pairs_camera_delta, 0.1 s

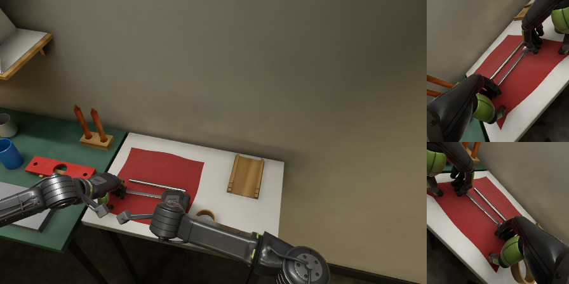R -121 213 866, -3 64 77, -1 -77 64, 40, tips 15 19 125, 21 74 125, 4 74 125, -13 75 121, -27 77 109. L -292 177 890, -3 65 76, -48 66 -58, 28, tips 16 -29 123, 21 -72 125, 4 -72 125, -12 -70 122, -28 -72 109. Base. Camera 1666, 3 -65 -76

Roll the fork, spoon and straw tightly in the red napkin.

R: position x=+0 y=+3 z=+3 rotation rx=+0.2 ry=+0.1 rz=-0.1 grip=-5 thumb thumb_x=+0 thumb_y=+4 thumb_z=+0 index index_x=+0 index_y=-3 index_z=+0 middle middle_x=+0 middle_y=-3 middle_z=+0 ring ring_x=+0 ring_y=-3 ring_z=+0 little little_x=+0 little_y=-4 little_z=+0 | L: position x=+0 y=+2 z=+1 rotation rx=-0.2 ry=-0.1 rz=+0.0 grip=-7 thumb thumb_x=+0 thumb_y=-6 thumb_z=-2 index index_x=+0 index_y=+5 index_z=-1 middle middle_x=+0 middle_y=+4 middle_z=-1 ring ring_x=+0 ring_y=+4 ring_z=+0 little little_x=+0 little_y=+4 little_z=+0 | base forward=+0 left=+0 turn_left=+0.0
